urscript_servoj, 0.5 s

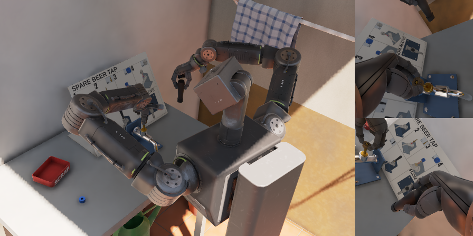R joints -49 121 55 104 108 -49 1, 534 -236 220, 0 0 -100, 79 61 0, 20, tips 14 22 104, 20 56 105, 4 55 105, -8 37 47, -18 35 43. L joints 116 23 -115 108 79 -42 52, 503 -28 155, 0 0 -100, -76 66 0, 15, tips 13 -25 105, 20 -53 105, 5 -52 105, -9 -34 51, -17 -33 46. Torso joints 696. Base. Camera -521 727 1130, 59 -54 -60, -63 -77 6
servoj([-0.8612, 2.1050, 0.9535, 1.8235, 1.8897, -0.8568, 0.0191]) # right
rq_move(191) # right
set_thumb([0.014, 0.022, 0.104]) # right
set_index([0.020, 0.056, 0.105]) # right
set_middle([0.004, 0.055, 0.105]) # right
set_ring([-0.008, 0.037, 0.047]) # right
set_little([-0.018, 0.035, 0.043]) # right
servoj([2.0215, 0.4082, -2.0104, 1.8774, 1.3733, -0.7412, 0.9134]) # left
rq_move(208) # left
set_thumb([0.013, -0.025, 0.105]) # left
set_index([0.020, -0.053, 0.105]) # left
set_middle([0.005, -0.052, 0.105]) # left
set_ring([-0.009, -0.034, 0.051]) # left
set_little([-0.017, -0.033, 0.046]) # left
set_torso([0.696])
set_base([0.000, 0.000, 0.0000])

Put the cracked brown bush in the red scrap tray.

servoj([-0.8613, 2.1074, 0.9544, 1.8210, 1.8912, -0.8577, 0.0189]) # right
rq_move(237) # right
set_thumb([0.015, 0.035, 0.101]) # right
set_index([0.019, 0.050, 0.104]) # right
set_middle([0.005, 0.050, 0.103]) # right
servoj([2.1227, 0.5300, -2.0365, 1.8223, 1.4853, -0.8393, 0.9025]) # left
rq_move(254) # left
set_thumb([0.014, -0.035, 0.102]) # left
set_index([0.019, -0.047, 0.104]) # left
set_middle([0.005, -0.048, 0.103]) # left
set_ring([-0.009, -0.034, 0.049]) # left
set_little([-0.018, -0.034, 0.044]) # left
set_base([0.000, 0.000, 0.0001])
